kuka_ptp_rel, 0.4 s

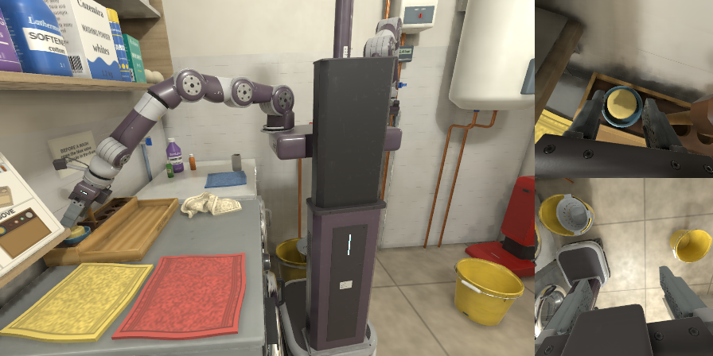R joints 43 10 37 96 0 37 -43, 321 -431 207, 0 0 -100, 0 -100 0, 94. L joints 115 78 -9 64 56 15 107, -182 819 111, -6 64 -77, 100 6 -2, 53. Torso joints 813. Base. Camera -848 352 416, 93 -12 -34, -14 -99 -4

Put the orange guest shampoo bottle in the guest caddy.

R: PTP_REL {A1 -0.05, A2 -0.07, A3 0.01, A4 0.06, A5 -0.02, A6 -0.02, A7 0.06}
L: PTP_REL {A1 1.82, A2 -14.55, A3 3.93, A4 14.98, A5 -1.48, A6 3.05, A7 -27.62}
